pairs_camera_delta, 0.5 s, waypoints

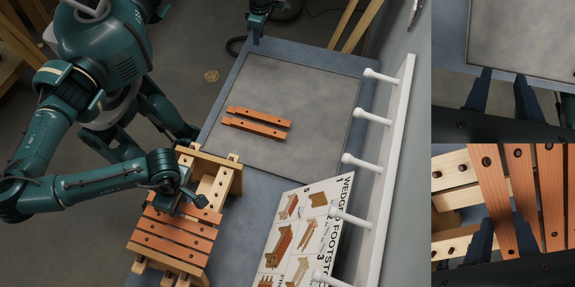R -90 153 869, 7 52 85, -36 81 -46, 27. L 151 -373 1223, 7 50 86, -39 81 -44, 30. Base. Camera 1863, -7 -51 -86

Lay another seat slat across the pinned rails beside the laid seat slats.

R: position x=+1 y=+7 z=+12 grip=-26 | L: position x=+0 y=+0 z=+0
